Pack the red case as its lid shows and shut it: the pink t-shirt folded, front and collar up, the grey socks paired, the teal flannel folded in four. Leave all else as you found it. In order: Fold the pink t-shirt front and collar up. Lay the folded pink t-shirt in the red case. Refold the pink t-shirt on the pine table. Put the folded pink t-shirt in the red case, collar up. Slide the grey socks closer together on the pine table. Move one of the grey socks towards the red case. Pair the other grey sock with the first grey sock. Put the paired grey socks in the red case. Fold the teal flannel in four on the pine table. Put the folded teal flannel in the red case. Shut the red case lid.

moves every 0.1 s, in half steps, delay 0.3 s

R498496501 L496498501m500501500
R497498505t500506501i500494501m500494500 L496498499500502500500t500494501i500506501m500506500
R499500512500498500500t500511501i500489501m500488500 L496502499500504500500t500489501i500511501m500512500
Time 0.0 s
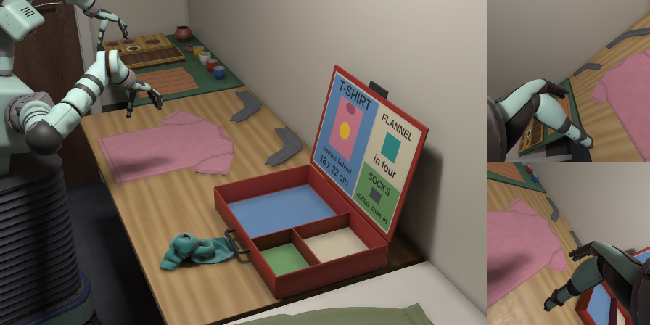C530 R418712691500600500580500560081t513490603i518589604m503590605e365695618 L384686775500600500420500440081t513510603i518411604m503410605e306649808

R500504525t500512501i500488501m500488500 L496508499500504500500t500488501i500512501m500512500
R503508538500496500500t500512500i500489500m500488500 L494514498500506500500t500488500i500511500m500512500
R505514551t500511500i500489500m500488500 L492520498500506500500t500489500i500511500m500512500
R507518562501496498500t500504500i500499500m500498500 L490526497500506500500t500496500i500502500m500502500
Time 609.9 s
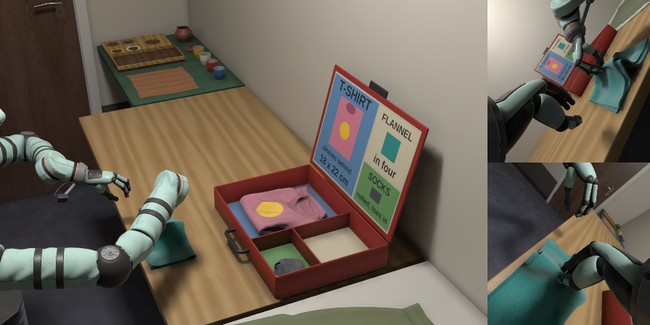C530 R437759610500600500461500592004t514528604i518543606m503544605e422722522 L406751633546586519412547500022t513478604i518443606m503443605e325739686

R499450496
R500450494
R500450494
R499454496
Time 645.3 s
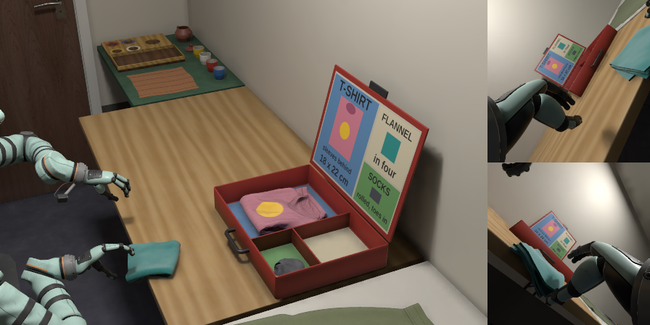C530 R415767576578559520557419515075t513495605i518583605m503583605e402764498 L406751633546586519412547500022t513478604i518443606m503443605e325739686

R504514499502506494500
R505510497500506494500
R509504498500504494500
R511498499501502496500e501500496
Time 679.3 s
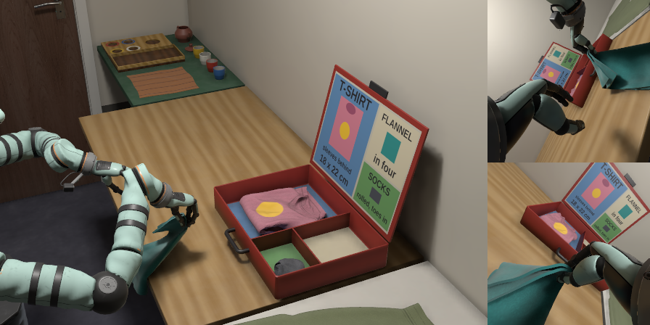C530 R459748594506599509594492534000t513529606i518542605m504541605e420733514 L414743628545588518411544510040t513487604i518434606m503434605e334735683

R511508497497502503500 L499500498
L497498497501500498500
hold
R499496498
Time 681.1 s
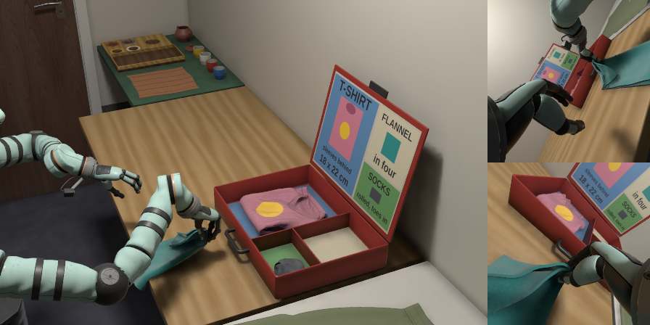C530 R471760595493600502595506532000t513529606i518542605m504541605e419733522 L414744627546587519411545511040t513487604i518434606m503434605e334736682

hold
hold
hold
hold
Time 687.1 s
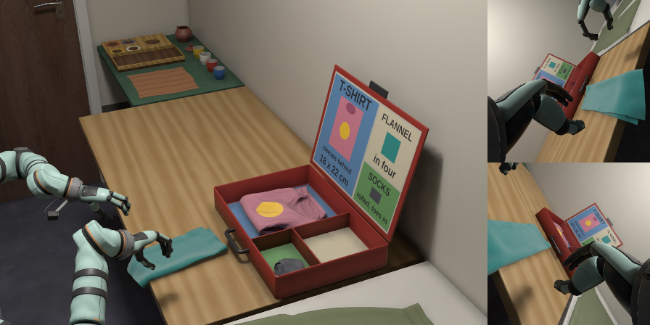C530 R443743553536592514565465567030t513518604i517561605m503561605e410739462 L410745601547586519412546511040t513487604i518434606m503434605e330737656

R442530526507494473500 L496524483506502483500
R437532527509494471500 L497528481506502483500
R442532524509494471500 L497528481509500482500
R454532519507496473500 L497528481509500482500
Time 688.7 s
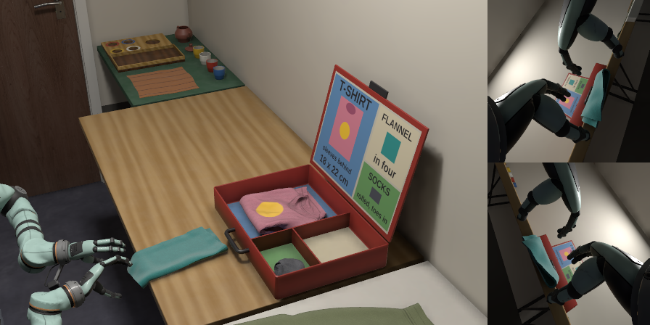C530 R417770565580551533524423559070t513498604i518581605m503581605e391768463 L407770588580550533441577524070t513502604i518420606m503419605e322763645

hold
hold
R500496500
hold
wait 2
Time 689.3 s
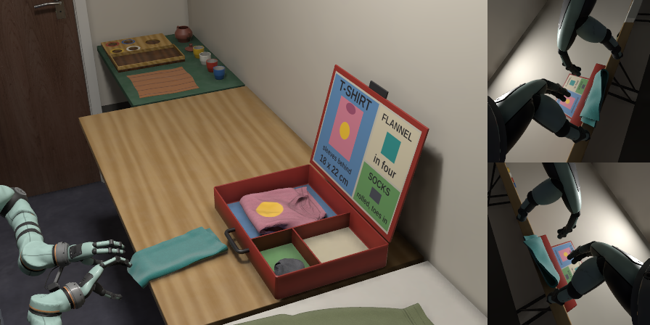C530 R417770565580550533524423559070t513498604i518581605m503581605e391768463 L407770588580550533441577524070t513502604i518420606m503419605e322763645

R499498496508496502500 L500498500495504497500
R502500494517494505500 L502502501487506493500
R505502495521494507500 L505506503482508491500
R511506497522492510500 L509510504476508490500
R513506499526492511500 L511512505474508489500
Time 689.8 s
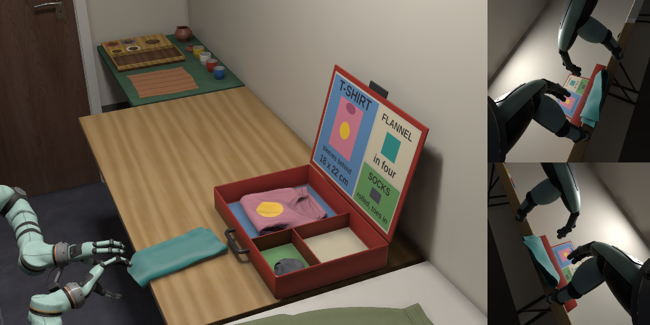C530 R417770565579550536524421556070t513498604i518581605m503581605e390768462 L407770588581550530443579523070t513502604i518420606m503419605e321763645

R515508500528492511500e499498489 L511514505474510489500
R516508500528490511500 L513514507472510489500
R518506501528490511500 L514512508472508489500e497504497
R516504500528492511500 L515508506472508489500
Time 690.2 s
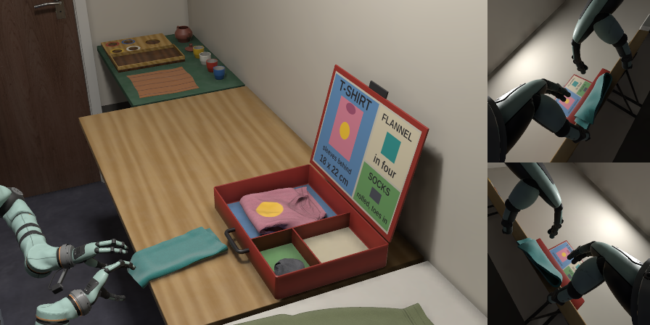C530 R419772565572548550528414542070t513498604i518581605m503581605e389768458 L410773588586548516451586511070t513502604i518420606m503419605e318764646

R516502502524492510500 L515504506474508489500
R517500505515496506500 L517500505485506494500
R518496509 L520496503
R518494511 L522496504
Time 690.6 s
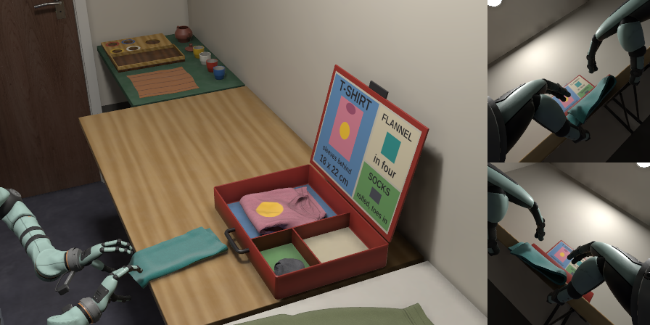C530 R423773566564542564534409526070t513498604i518581605m503581605e387769457 L414776590591542500458591495070t513502604i518420606m503419605e317765644

R520494511 L524494504
R519494513 L522494504
R518494511 L520494501
R513494507 L516494502
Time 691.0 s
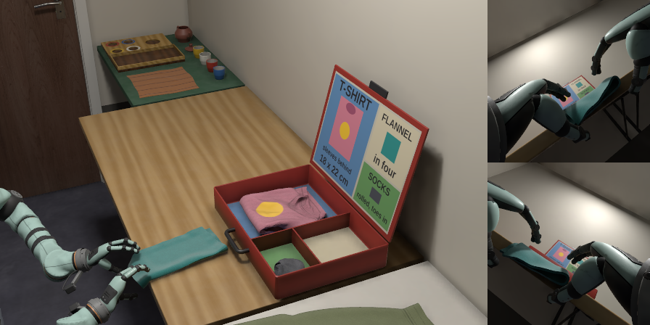C530 R428773568563540567535409522070t513498604i518581605m503581605e389769460 L419776590592540497460591492070t513502604i518420606m503419605e320765643

R507494506 L508494500
R501496502 L502496501e511496499
Le508496500
hold
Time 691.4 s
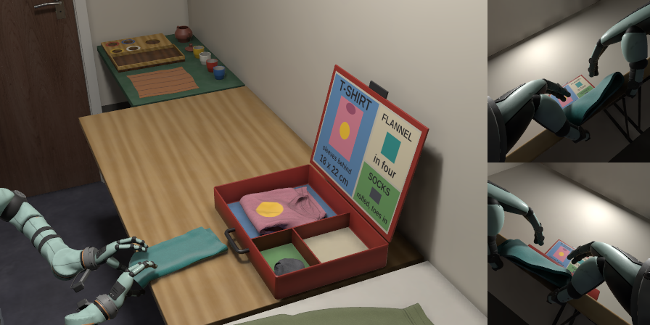C530 R432773570563540567535409522070t513498604i518581605m503581605e390768462 L423775591592540497460591492070t513502604i518420606m503419605e322765643

hold
Rt500506500i500494500m500495500e505496503 L495496497499498498500t500493500i500504500m500505500
R496498501502500499500 L491496496
R495498503t500506500i500494500m500495500 L489496495t500493500i500504500m500505500
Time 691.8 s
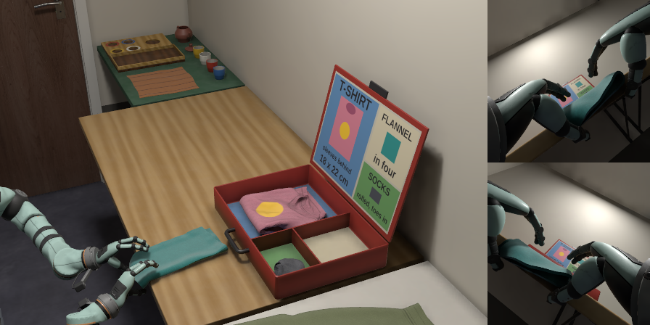C530 R432773570563540566535409522070t513498604i518581605m503581605e390768462 L423775591592540497460591492070t513502604i518420606m503419605e323764643

R495498503t500506500i500494500m500495500 L487494495t500494500i500504500m500505500
R494496500t500506500i500494500m500495500 L486492496501500498500t500494500i500504500m500505500
R494494498501500498500t500505500i500495500m500495500 L488492497t500494500i500504500m500505500
R497494497t500505500i500495500m500495500 L491492496t500495500i500504500m500505500
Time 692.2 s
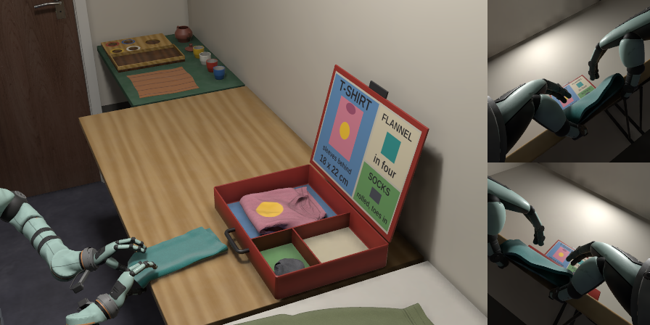C530 R431773571563539567534408521057t513505604i517573605m503575605e390768463 L421775590592539498461591491056t513494604i518425606m503425605e322765643

R497494497t500505500i500495500m500495500 L489492495t500496500i500504500m500505500
R495492497t500505500i500495500m500495500 L489492495501500498500t500496500i500504500m500505500
R495492497501500498500t500504500i500495500m500495500 L490492497t500496500i500505500m500505500
Rt500504500i500495500m500495500 L490492497i500505500m500505500
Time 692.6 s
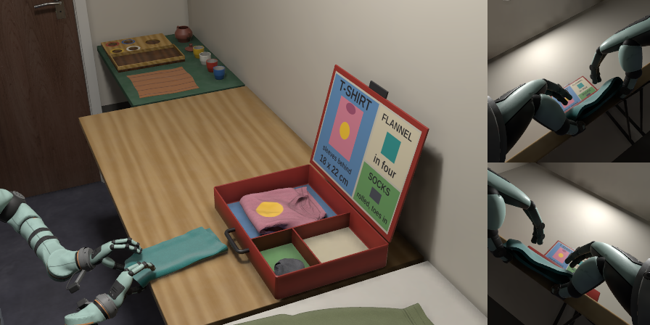C530 R431772571564538567534408521044t513511604i517566605m503568605e390768463 L419774589592539498461592491044t513488604i518430606m503432605e320765643

R496496499t500504500i500495500m500495500 L491492496501500498500t500497500i500505500m500505500
R494496498501500498500t500504500i500495500m500495500 L493492496t500497500i500506500m500505500
R493496496t500504500i500495500m500495500 L492492498t500497500i500506500m500505500
Rt500504500i500495500m500495500 L492492498501500498500t500497500i500506500m500505500
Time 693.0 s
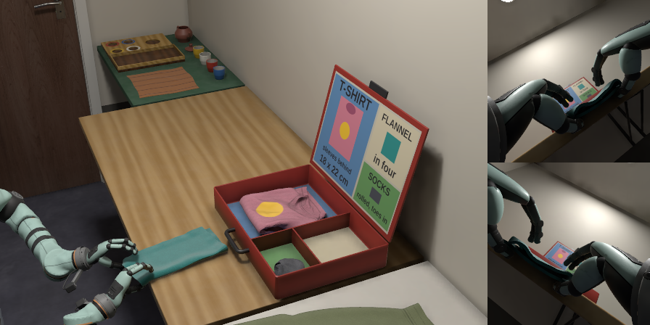C530 R430772570564538567533408521033t513516604i517560605m503562605e390769462 L417772589593538498462592491034t513484604i518436606m503438605e319766643

R497496497t500504500i500495500m500495500 L495492497t500497500i500506500m500505500
R497496497t499504500i500495500m500495500 L497494497t500497500i500506500m500505500
R495496497t499504500i500495500m500495500 L496496499t500496500i500506500m500505500
R494498498t500504500i500495500m500495500 L494496498499500502500t500496500i500506500m500505500
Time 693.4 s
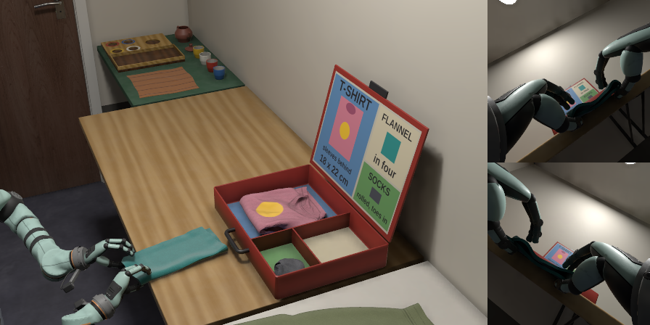C530 R429771570564537567532408521022t513520604i517554605m503556605e389769462 L416771588593537498463593492024t513481604i518443606m503444605e319766643

R496498499499500502500t500505500i500495500m500495500 Lt500496500i500506500m500505500
R497498497t500505500i500495500m500495500 L496498499t500496500i500507500m500505500
R497500497t500505500i500494500m500495500 L496500499499500502500t500496500i500507500m500505500
R497500497t500505500i500494500m500494500 L496500499t500496500i500507499m500505500
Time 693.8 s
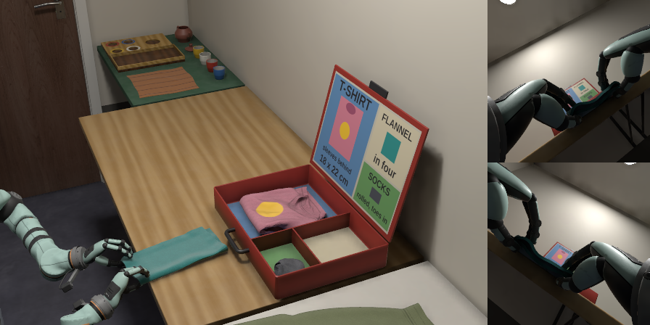C530 R428772569564538567533408521011t513525604i517548605m503550605e389769461 L416771588593538498462592491013t513476604i518450606m503450605e318766643

R494500498499500502500t500506500i500493499m500494500 L496500499t500496500i500507498m500506500e503496503
Rt500507499i500494498m500493499 Lt500495500i500506498m500506500
Rt500505499i500497499m500496498 L498498499499500502500t500494499m500506499
R499496498498500501500t501521493i499488495m501491495 Lt500491498i499505498m500504498
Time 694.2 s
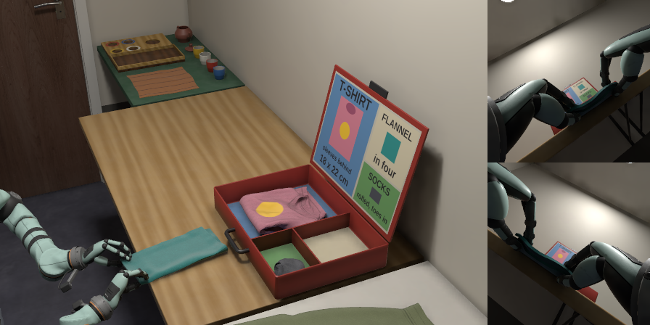C530 R428772569564539567534408521005t513527605i518544606m503545607e389769461 L415772588592538498462592491004t513473605i518457606m503456606e318766644

Rt504534484i497479489m502486492 Lt502476491i497515493m501509495
R498496499t506543475i495473484m502483490 Lt504464481i496524487m502513492
Ri494475485m502483490 Lt505461477i496527484m502515491
Ri495474484
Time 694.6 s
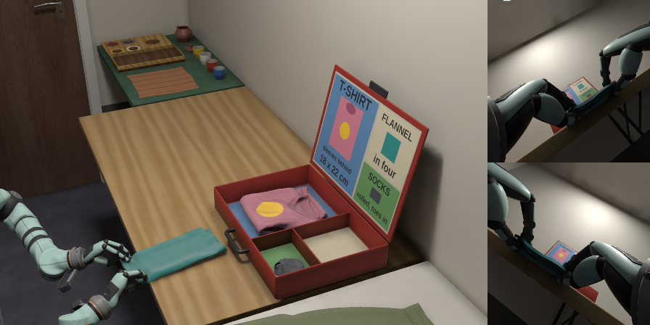C530 R428772569563540567534409522002t513528606i520540605m503544606e389769460 L415772588592539498461591491001t513472605i519458605m503459606e318766644

Lt505460477i496527484m502514491
L499494502498500501500i496527483
R500492500498500506500 L501488502497500505500t506460476m502515491
R502482501497500510500 L501480502497500510500
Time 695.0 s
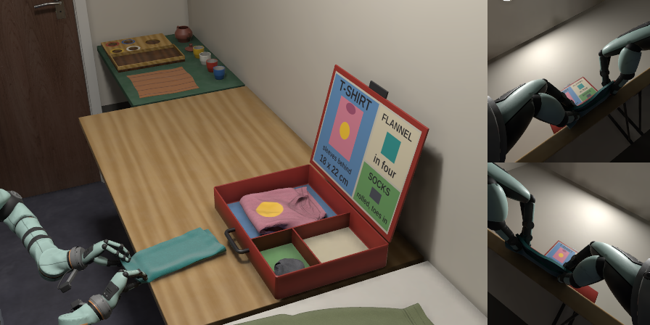C530 R428772569563540567534409522001t513529605i518541605m503544606e389769460 L415772588592539498461591491000t513471605i518459605m503460606e318766644

R504470499497500512500e519482499 L505468505497500512500
R506460500495500513500i495473483 L509458506495500513500m502515490
R506452502495500513500 L509450504495500513500
R506446500495500513500 L509444504495500513500e523470514
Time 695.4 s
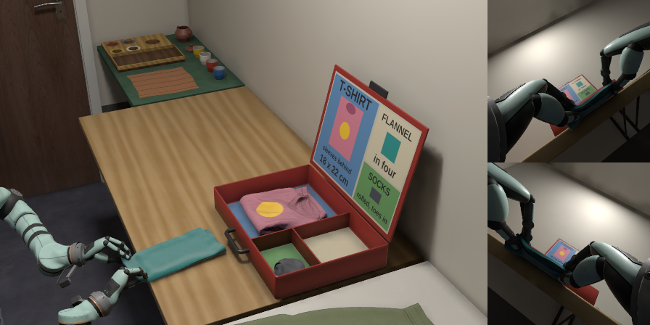C530 R428769569561545566540411523000t513529605i518542605m503543606e391767460 L416768589589545496455588489000t513471605i518459605m503461606e319763645

R504446499495500513500 L507446504495500513500e525466515
R502446499495500513500 L503448503494500515500e524468512
R500448500495500513500 L501448502494500515500e522472510
R498450499495500513500 L499446502495500513500e523472508
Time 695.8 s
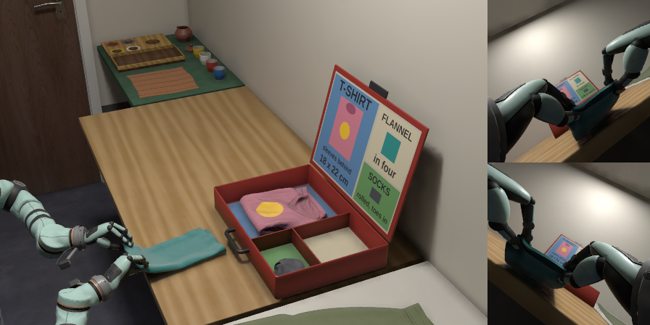C530 R430759569555553564549417527000t513529605i519542605m504543606e396761460 L418758590584554494446583485000t513472605i518459605m503461606e324758648

R497448497493500513500m501484491 L498446501496500514500e523470508
R497446497493500513500 L496446499496500514500e525468507
R495446497495500513500 L494444498495498513500e526468505
R493446494495500513500t506542475 L494444500495498513500e526468505
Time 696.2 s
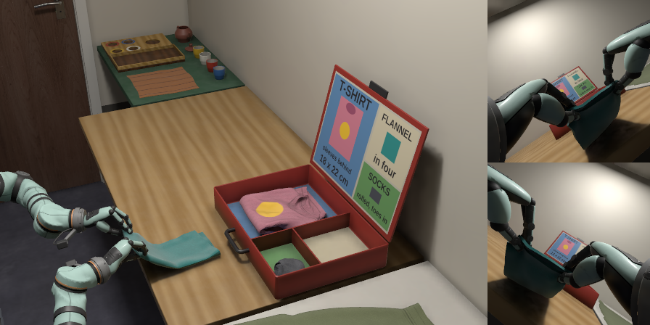C530 R429748569549562561557424531000t513529605i519541605m504542606e402755462 L419747590578562491437576481000t513472605i518459605m503461606e329751650

R491448494495500513500 L494446498495500513500e526466505
R491450496495500513500 L494448498495500513500
R491454496495500513500 L492452498495500513500
R489460495495500513500 L490458497495500513500
